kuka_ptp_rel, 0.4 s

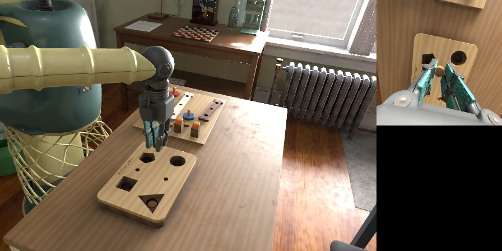R joints 120 43 70 114 110 82 -30, 653 -125 112, 0 0 -100, 99 11 0, 20. Torso joints 424. Camera 1048 -631 597, -42 72 -55, 84 54 6

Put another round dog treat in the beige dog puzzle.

PTP_REL {A1 0.30, A2 9.12, A3 -1.46, A4 2.17, A5 -2.68, A6 2.29, A7 -6.02}
GRIP(11.9)
